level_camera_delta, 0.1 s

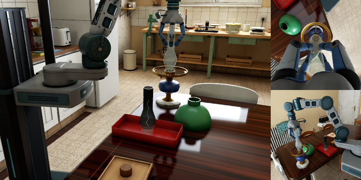R 180 197 1220, 0 100 0, 13 0 99, 31, tips 0 -25 156, 26 0 157, 0 25 157, -25 0 157. Base. Camera 526, 0 35 94, 100 0 0

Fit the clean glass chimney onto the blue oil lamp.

R500506500500500500485t500509496i482503492m499480491r519503491 B500500500
